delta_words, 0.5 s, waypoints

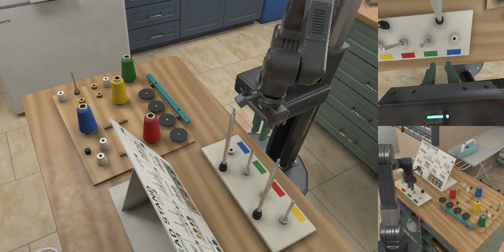R 223 636 601, -1 100 -1, -47 1 88, 24. Base. Camera 764, 3 72 70, 100 -4 0

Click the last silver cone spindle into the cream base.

R left 159 up 28 away 118 tipnear 1 ccw 1 tipleft 2 B500500500
